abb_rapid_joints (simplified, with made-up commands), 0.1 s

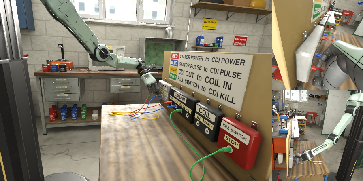R joints -31 36 47 -45 -91 135, 702 168 98, 41 -8 -91, -7 -100 5, 0, tips 22 43 129, 25 67 131, 8 54 77, -14 51 68. Torso joints 757. Base. Camera 337 -809 395, 21 94 -26, 98 -20 4
MoveAbsJ [-30.7,36.3,47.3,-45.4,-90.9,134.9], v10, fine, tool0;
g_MoveTo 0.0;
Set_thumb [21.8,42.7,128.5];
Set_index [24.5,66.7,131.4];
Set_middle [8.2,53.6,76.5];
Set_ring [-13.5,51.3,67.9];
Set_torso [757.0];
Set_base [0.0,0.0,0.0];

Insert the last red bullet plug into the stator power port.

MoveAbsJ [-30.3,38.3,43.6,-45.4,-89.5,135.8], v150, fine, tool0;
Set_thumb [27.4,70.8,110.5];
Set_index [31.2,40.3,111.1];
Set_middle [8.2,53.6,75.7];
Set_ring [-14.3,51.3,67.1];
Set_base [0.1,0.0,0.0];
